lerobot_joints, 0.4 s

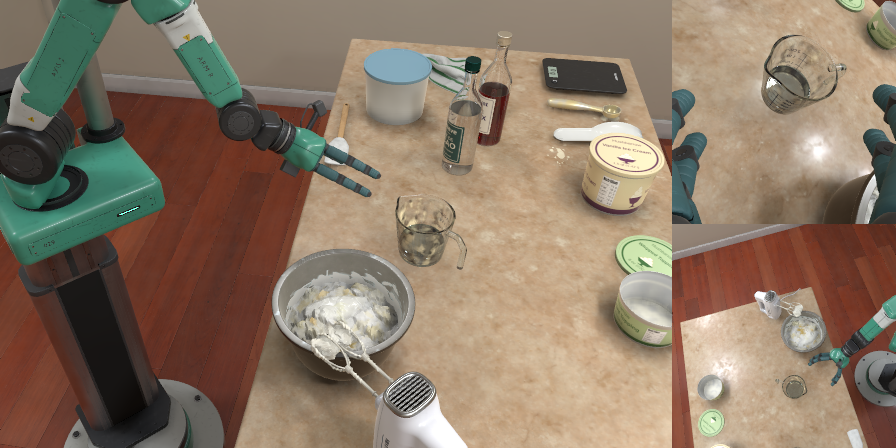R joints -52 28 128 -17 -29 69, 383 469 198, 37 70 -61, 91 -15 39, 126, tips 18 -71 146, 18 71 147, -18 71 147, -18 -71 147. Torso joints 906. Camera 1159 -144 974, -59 44 -67, 59 80 0
{"j1.pos": -51.9, "j2.pos": 28.1, "j3.pos": 127.9, "j4.pos": -16.8, "j5.pos": -28.9, "j6.pos": 69.3, "grip.pos": 100, "thumb_x.pos": 18.4, "thumb_y.pos": -71.2, "thumb_z.pos": 146.4, "index_x.pos": 18.4, "index_y.pos": 71.1, "index_z.pos": 146.5, "middle_x.pos": -18.4, "middle_y.pos": 71.1, "middle_z.pos": 146.5, "ring_x.pos": -18.4, "ring_y.pos": -71.1, "ring_z.pos": 146.5, "t1.pos": 906.5}

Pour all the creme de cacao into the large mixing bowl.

{"j1.pos": -47.0, "j2.pos": 37.4, "j3.pos": 128.5, "j4.pos": -22.1, "j5.pos": -47.8, "j6.pos": 84.6, "grip.pos": 100, "thumb_x.pos": 18.4, "thumb_y.pos": -70.6, "thumb_z.pos": 146.2, "index_x.pos": 18.4, "index_y.pos": 71.5, "index_z.pos": 146.4, "middle_x.pos": -18.4, "middle_y.pos": 71.5, "middle_z.pos": 146.4, "ring_x.pos": -18.4, "ring_y.pos": -71.5, "ring_z.pos": 146.4, "t1.pos": 906.4}
